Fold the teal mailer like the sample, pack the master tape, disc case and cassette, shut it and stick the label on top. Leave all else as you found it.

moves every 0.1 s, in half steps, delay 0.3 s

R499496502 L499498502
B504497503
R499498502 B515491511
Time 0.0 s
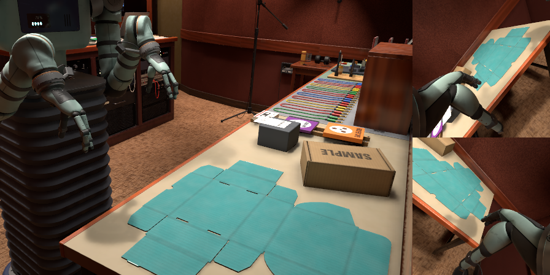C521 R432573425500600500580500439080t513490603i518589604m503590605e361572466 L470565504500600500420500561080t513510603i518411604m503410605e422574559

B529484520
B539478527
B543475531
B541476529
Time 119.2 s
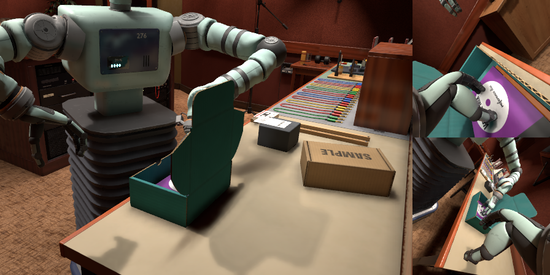C521 R432573405515598491577494564061t512503604i518577605m504576605e348535429 L493603441512599492547501588046t512492605i518436605m503430606e551533509

hold
Li500492499
Li500495499
Li500493499
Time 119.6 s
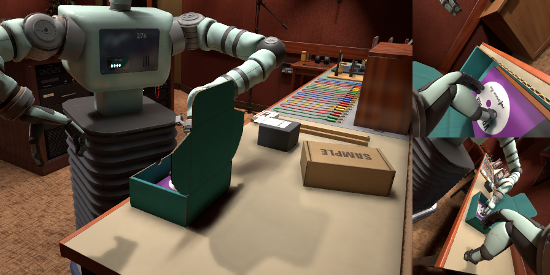C521 R432574405515598491577494564061t512503604i518577605m504576605e348535429 L493603441512599492547501588049t513490605i518428606m503430606e551533509

Lt501495499i499502500m500502499e503530510
Lt501491499i499508501m500503499e505568526
L500506503t501485499i499512501m500504499e499594537
Li500513501e489604540
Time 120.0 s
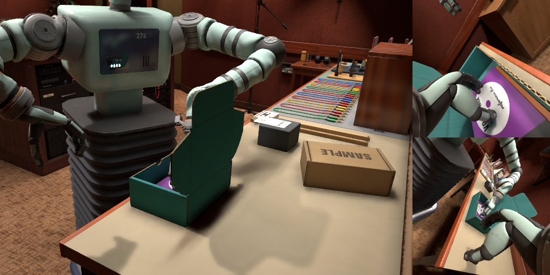C521 R432574405515598491577494564061t512503604i518577605m504576605e348535429 L492604441512599493547500588053t512491605i518421605m503430606e551534509

Lt501495500i500510500m500501500e481604538
Lt501503500m500499500e469604537
Lt501500500m500503500e457598533
L505490506500494497500t501493499i500510500m500506500e468562521
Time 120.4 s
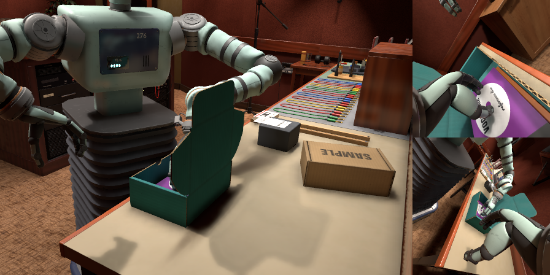C521 R432574405515598491577494564061t512503604i518577605m504576605e347535429 L492604440512599493547501588036t513479604i517425605m503434604e550555517

L508468509498486496500t501486497i500514499m500508499e488518506
L513464515495464491500t501488497i500511499m500506499e493508499
L520478523491440488500t499511502i501500500m500497501e480524503
L523486526488426486500
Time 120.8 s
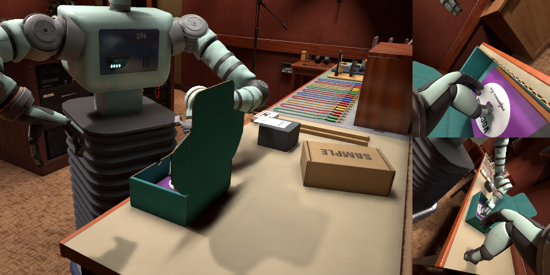C521 R432574405515598491577494564061t512503604i518577605m504576605e347535429 L493602441512599493544501590027t513476603i517434605m503438605e544568522

L518488522490440487500m500496501
L509494512495472494500
hold
hold
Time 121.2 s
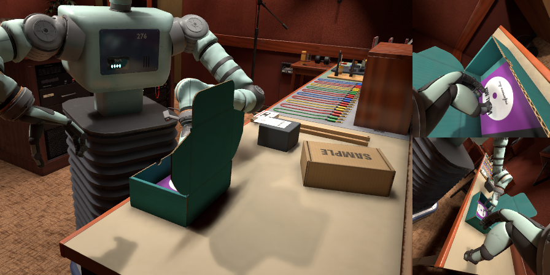C521 R432574405515598491577494564061t512503604i518577605m504576605e347535429 L498598445524597494502506600031t513481604i518437605m503437605e538574523

L505496506497488498500
L509494512495472494500
R500498503 L515492517493452489500
L521492522490434487500
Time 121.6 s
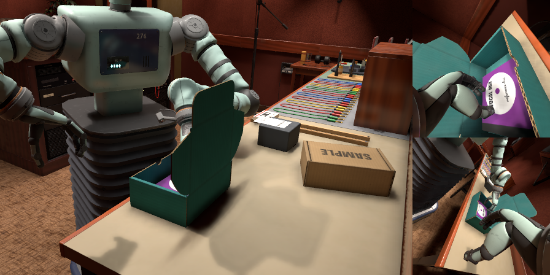C521 R432574405515598491577494564061t512503604i518577605m504576605e347535429 L498598446525597495495507600034t512484605i518437605m503437605e538575523

L525494527487428485500
L525502530488434486500
L520516526495460491500
L514528521498486496500
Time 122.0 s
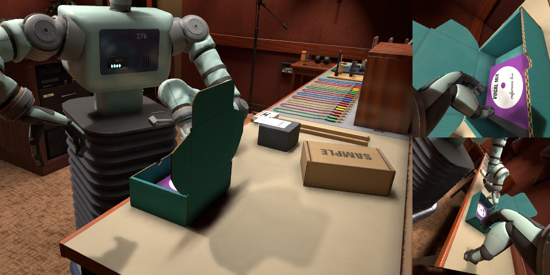C521 R432574405515598491577494564061t512503604i518577605m504576605e348535429 L502597449532595499463513592034t512484605i518437605m503437605e526584523

L509528515e519500515
L504520508e516496505
L499510502e507496498
L497506498
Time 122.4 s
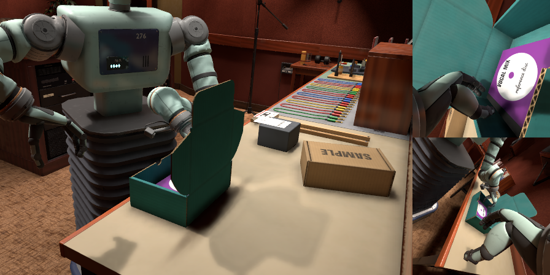C521 R432574405515598491577494564061t512503604i518577605m504576605e348535428 L507601455538592506437521575034t512484605i518437605m503437605e516591527

L496506495t502502500
L496504492
L496504492t506502500
L496500492t508502501
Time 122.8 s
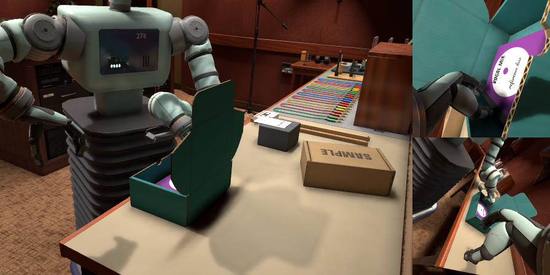C521 R432574405515598491577494564061t512503604i518577605m504576605e348535428 L506603454538592506437521575034t509483604i518437605m503437605e516591527

L497488498t509502501
L496470505497498500500t510501501
L482440517491496508500t505500500
L468416526486496515500t498499500
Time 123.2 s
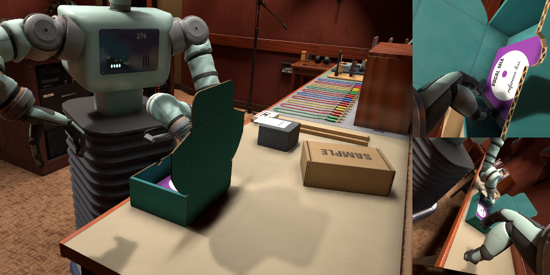C521 R432574405515598491577494564061t512503604i518577605m504576605e348535428 L505603452538592506437521575035t510485604i518437605m503437605e515590525

L461410531483496515500
L465420529485494513500e429506488
L481452518491496508500t498500500e460500489
L495484506498498503500e488498493
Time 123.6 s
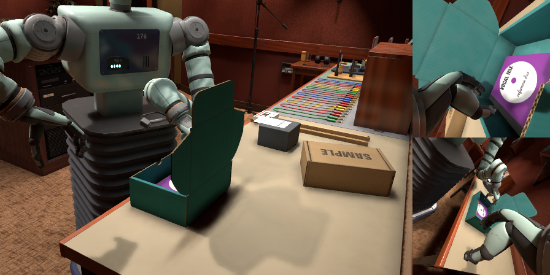C521 R432574405515598491577494564061t512503604i518577605m504576605e348535429 L500589456531595500434521572036t515485604i518437605m503437605e502594525

hold
hold
L499496504 B500499501
B499495508
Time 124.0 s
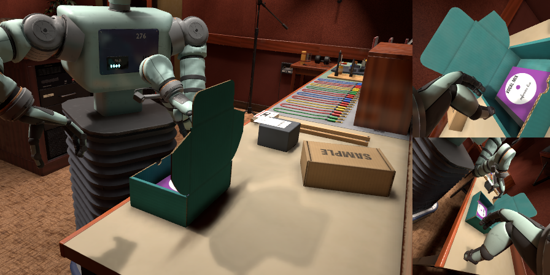C521 R432574405515598491577494564061t512503604i518577605m504576605e348535428 L496581458525597495431521569035t513485604i518437605m503437605e496594524

B498486522
B497475538
B496466551
B496460561
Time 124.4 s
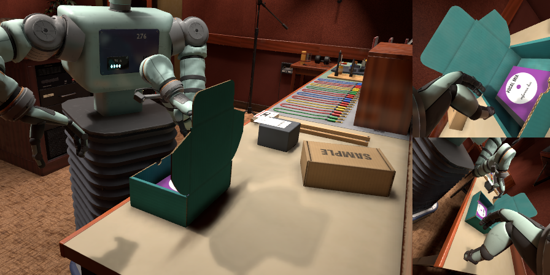C521 R434574404515598491576494565061t512503604i518577605m504576605e348535425 L497581459525597496430521568035t513485604i518437605m503437605e494594524

B496456567
B496455569
B496457566
B496461560
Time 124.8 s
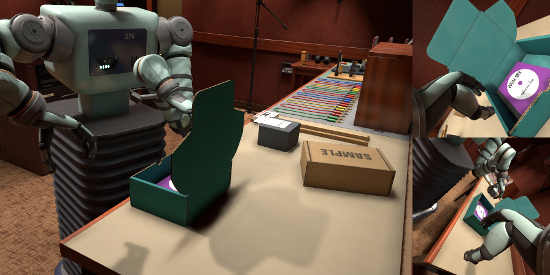C521 R441574398517598494564494577061t512503604i518577605m504576605e355535403 L494581462526597500420522556035t513485604i518437605m503437605e480594527

B497468550
B497476537
B498486521
hold
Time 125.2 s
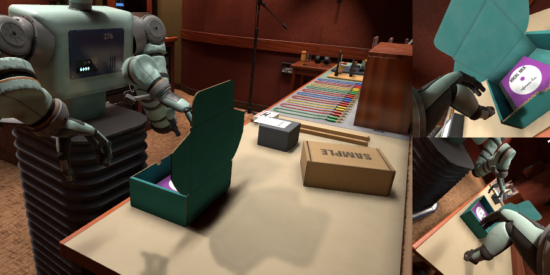C521 R452574392517598498548494588061t512503604i518577605m504576605e366535382 L491581466525597505410521539035t513485604i518437605m503437605e466594527

hold
hold
hold
hold
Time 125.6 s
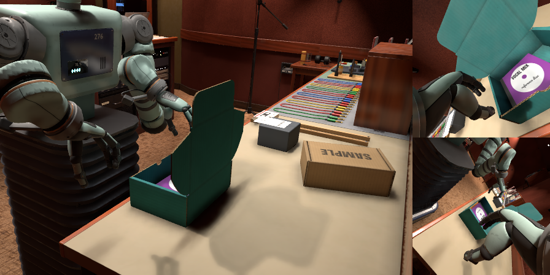C521 R455574391518598499543494590061t512503604i518577605m504576605e368535377 L490581467525597507408521534035t513485604i518437605m503437605e463594526

R496498499
hold
hold
Rt500503500i500498500m500498500 L522494517498502503500t500502500i500498500m500498500
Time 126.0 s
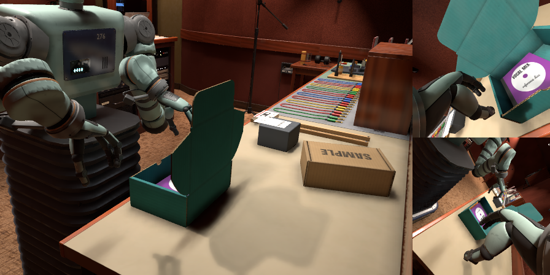C521 R455574391518598499543494590061t512503604i518577605m504576605e368535378 L491581467525597507409521534035t513485604i518437605m503437605e463594526

R501496506500502500500t500509500i500492500m500493500 L546492533494506508500t500507500i500492500m500492500e545498530
R510498513504512498500t500512500i500488500m500488500 L570490547490508513500t500513500i500487500m500487500e571492552
R520500526508526499500t500503500i500499500m500499500 L593488559488510516500t500516500i500484500m500484500e585484573
R535502540514540498500t501508500i500496500m500498500 L607488565489512517500t500516500i500485500m500483500e595474593
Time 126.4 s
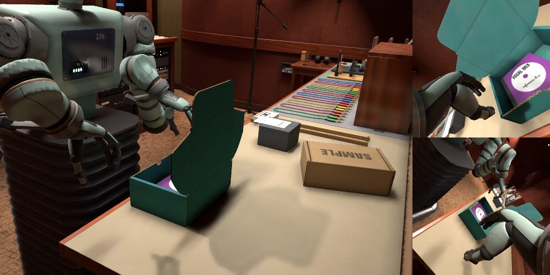C521 R455574391518598498543494590059t512504604i518576605m504575605e368535378 L494581469523597505409520535037t513486604i518436605m503436605e467594529

R544504551518552496500t500503500i500496500m500496500 L610492567487512517500t500512499m500489500e591464608
R548506555521560496500t500504500i500495500m500495500 L608494573487512517500i500495500
R549506558522562497500t500499500i500499500m500499500 L603494582488512516500
R550504559522562494500t501508499i500495499m500498499 L590496592489510511500
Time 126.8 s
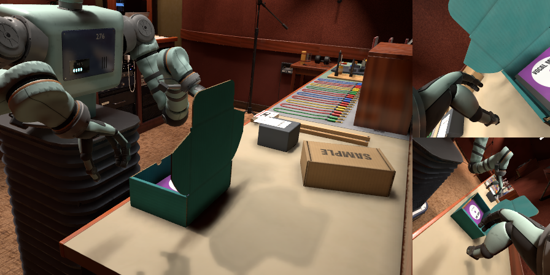C521 R461575398519598502563486576042t513513604i518568605m504569605e368537378 L514579481511599496410512542076t512505605i518416605m503416606e487589549

R549504561522560494500t500501500i500498500m500498500e534538501 L577500603490508510500
R549504561522560494500t500504500i500496500m500497500e545570510 L570502609491508511500
R552504560522562494500t500497500i500501500m500499500e561594522 L566500611491508511500e485486562
R553504559522564494500i500501500e576606536 L563502612493506509500e488486551
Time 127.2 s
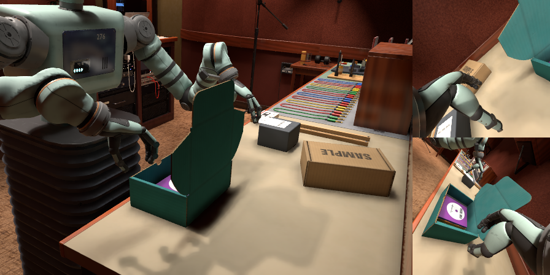C521 R472577410523597508590475537033t513518604i518563605m504565605e372541378 L535579499499599486413506548080t513508604i518413605m503413605e491583572

R552504558521564496500t500497500e589608551 L559504614494504508500e491486544
R552504558521564496500 L553504614496504505500e492484539
R553504559521564496500 L546506614498504503500e493484535
R554508564519562495500 L538508615500502503500e494484534
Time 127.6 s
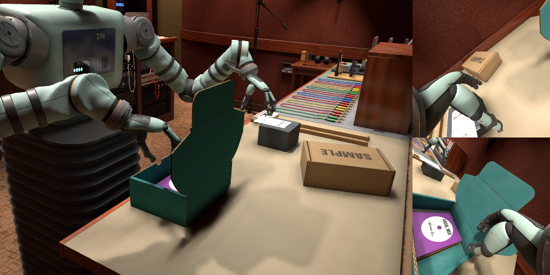C521 R484578423531594513595471488034t513516604i518563605m504563605e388562385 L550580524489597480415502553080t512508604i518413605m503413605e489580584

R553512569518558496500 L532508616502500501500e495484529
R548520572512540497500 L528510615e498484526
R543530571504520498500 L526510614e500480523
R535538562501508498500 L524508612e507476520
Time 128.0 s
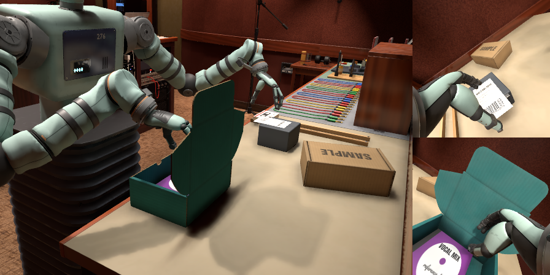C521 R495580435538592512581473447035t513515604i518563605m504563605e405577399 L559581546486596478417500555080t512508604i518413605m503413605e487577590

R526542548 L524508610e513472515
R514548528 L523508598
R506548512 L518506582
R499540504 L512502557
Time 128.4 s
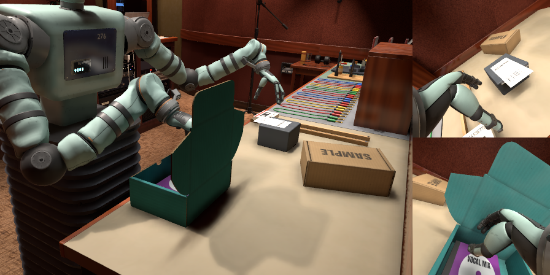C521 R506588451542590509568476431035t513515604i518563605m504563605e419584419 L566584575486596477417501555080t512508604i518413605m503413605e488571597

R499528502 L507500533
R497514500 L502498514
R497502500
hold
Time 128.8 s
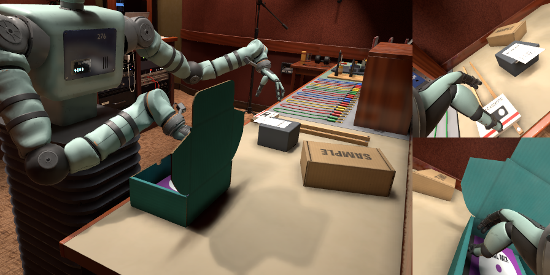C521 R507598454542590509568476431035t513515604i518563605m504563605e418586420 L570586591486596478417500555080t512508604i518413605m503413605e491565599

L496496499500500500500
hold
hold
hold
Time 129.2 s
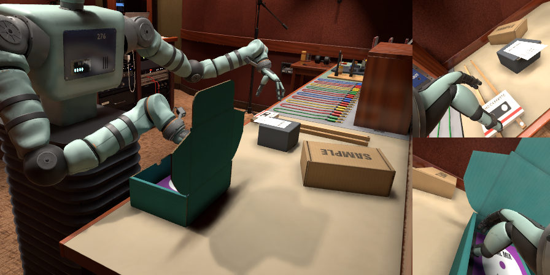C521 R507599454542590509568476431035t513515604i518563605m504563605e417586420 L570586592486597478417500555080t513508604i518413605m503413605e491565599

R497498498 L497496498
R496498495 L496494495
hold
hold
R497496500
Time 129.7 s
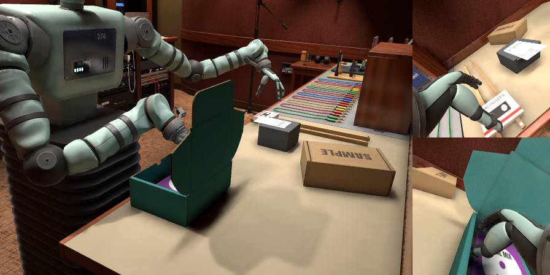C521 R507600454542590510568476431035t513515604i518563605m504563605e417586419 L570586592486597478417500555080t513508604i518413605m503413605e491565599

hold
R497498500
R499504504e507496501
R501510508e509496502
R501512506
R500510503
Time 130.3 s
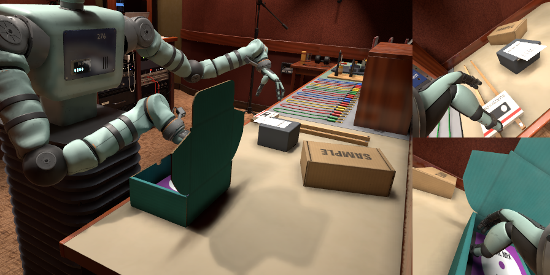C521 R507600454542590510568476431035t513515604i518563605m504563605e417585419 L570586592486597478417500555080t513508604i518413605m503413605e491565599

R499508502
R497506500t501500501
hold
hold
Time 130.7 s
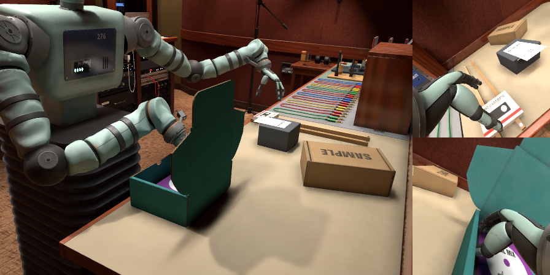C521 R508603455542590509568476431035t512516604i518563605m504563605e418586420 L570586592486597478417500555080t513508604i518413605m503413605e491565599

Rt501498500
Rt501497500
hold
R498500496t501497501
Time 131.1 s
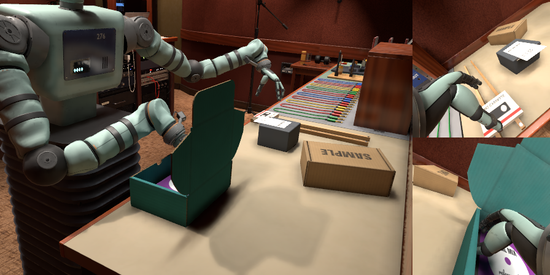C521 R508603455542590510568476431033t513517604i518563605m504563605e417586419 L570586592486597478417500555080t513508604i518413605m503413605e491565599

R495500494t501497501
R493500489
R490500487t499497500
R488502486t497497500
R490502487
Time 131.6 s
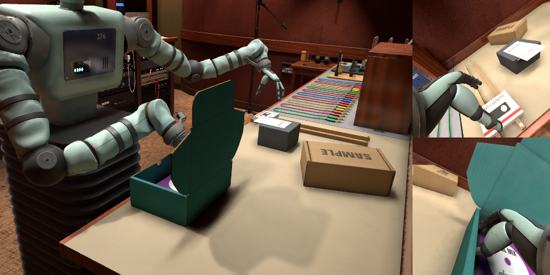C521 R507603455542590510569476431034t515516605i518563605m504563605e417586419 L570586592486597478417500555080t513508604i518413605m503413605e491565599

Rt495498500
Rt494498500
hold
Rt493498499
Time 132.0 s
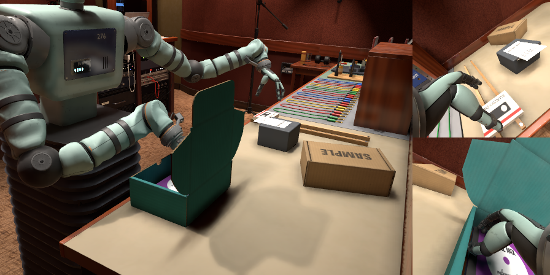C521 R506603453542590510568476431035t516515605i518563605m504563605e415586417 L570586592486597478417500555080t513508604i518413605m503413605e491565599

R498494496t493498499 L497504498
R500476497t492498499 L497528498
R498454499t495498500e516494502 L498554499
R494430495t501501500e519490502 L499570502
R491420488t504502500e518492503 L497572500
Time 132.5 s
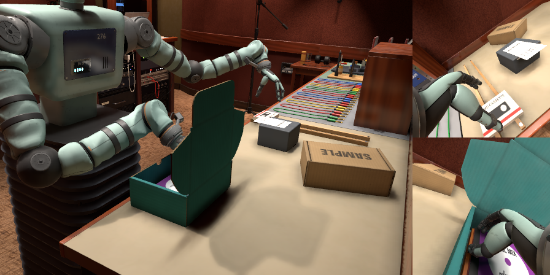C521 R506601452542590510568476431036t510514604i518563605m504563605e415586418 L570589591485596478417500555080t512508604i518413605m503413605e491566598

R490426487e516492505 L496556499
R490444490e514494505 L496534499
R494470495 L497512500
R497490498 L497500500
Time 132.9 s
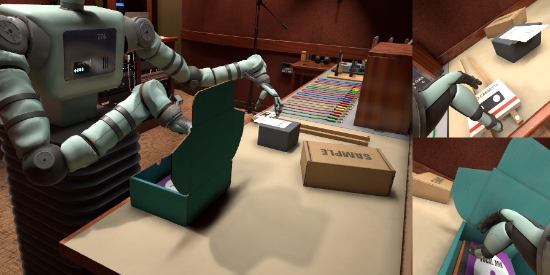C521 R505588451542590510568476431036t511515604i518563605m504563605e418584418 L570603592485596478417500555080t512508604i518413605m503413605e490570595

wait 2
Lt500493501i500504500m500503500
Lt500492501i500505500m500505500
Li500505500
Lt500496500i500505500m500505500
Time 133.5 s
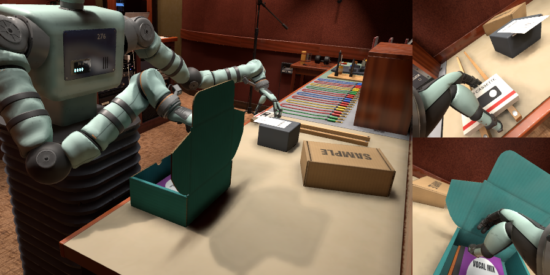C521 R505583450542590510568476431035t512515604i518563605m504563605e420584418 L570607592486596478417500555080t513508604i518414605m503414605e490572594

Lt500496500i500505500m500505500
Lt500501500i499500500m500505500
Lt500499500i500501500m500500499
Lt500492501i500505501m500501500
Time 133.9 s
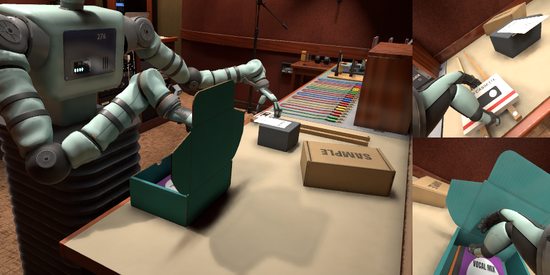C521 R505583450542590510568476431035t512515604i518563605m504563605e420584418 L570607592486596478417500555068t513501605i518420605m503419605e490572594

Lt500484501i500510501m500503500
Lt501481500i500512500m500505500
Lt501483500m500506500
hold
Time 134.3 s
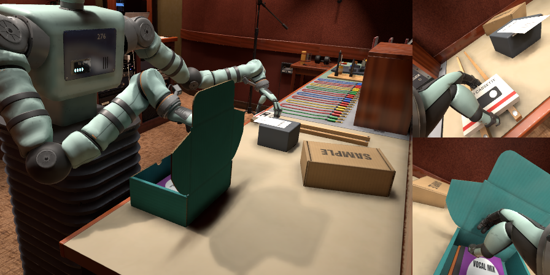C521 R505583450542590510568476431035t512515604i518563605m504563605e420584418 L570607592486596478417500555067t513500605i518421605m503420605e490572594

hold
L497474498i499511501
L498448499
L497424500
L496410499e512474514
L497414498
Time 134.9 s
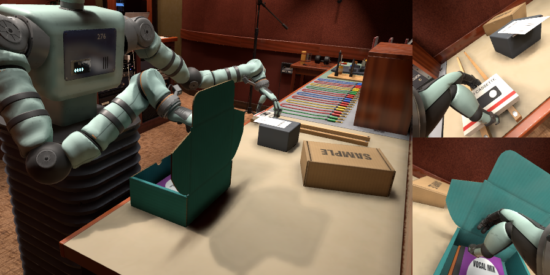C521 R505583450542590510568476431035t512515604i518563605m504563605e420584418 L570603592486597478417500555065t513499605i518422605m503421605e490570595

L498432499500500500500
L498460499
hold
hold
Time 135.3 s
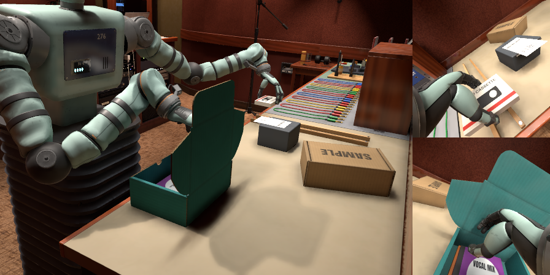C521 R505583450542590510568476431035t512515604i518563605m504563605e420584418 L570586592486597478416500555065t513499605i518422605m503421605e491565599

hold
R479494484496488502500 L477490484
R458492465489476504500 L455486463
R438488447484464505500e438464407 L445490430e460540502
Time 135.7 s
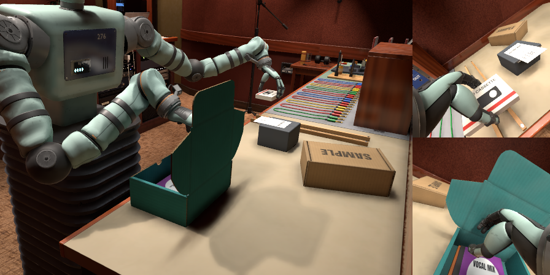C521 R505583450542590510568476431035t512515604i518563605m504563605e420584418 L570584592486597478417500555065t513499605i518422605m503421605e492564599

R423484436481454508500 L443496400500500500500e462546491
R415484430480448510500 L441498384e464544487
R414484428477444510500 L439500380e471538485
R412484427477444510500 L436500380499500502500e476534482
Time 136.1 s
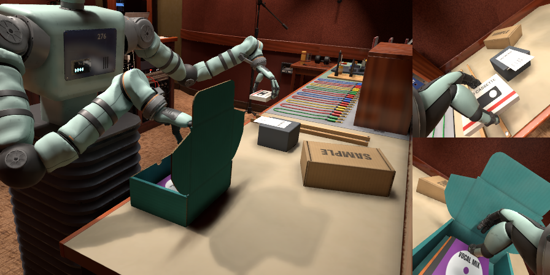C521 R492581439535593509584472454035t512515604i518563605m504563605e406576400 L560582578486597479416500555065t513499605i517422605m503421605e483572600

R411484429477444510500 L437498378499498502500e484528478
R413484430477444510500 L437500378e492526474
R411482429477444510500 L437500378e500524467
R412482427479444511500e402350503 L439500380e508522461
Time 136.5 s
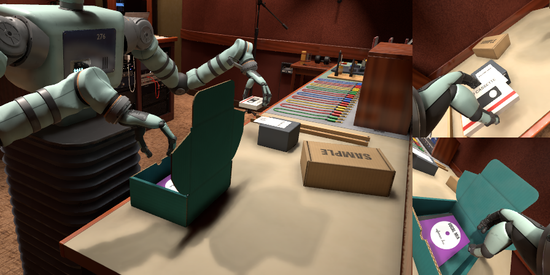C521 R473578424525597505597475498035t512515604i518563605m504563605e379553381 L548583551486597480416499554065t513499605i517422605m503421605e478580597

R417482428480446510500 L439498380e514518455
R425484434481452508500 L439500380497498500500e520518447
R434486444482458507500 L439498380e525518436
R454488462488470503500 L439498380e526516424
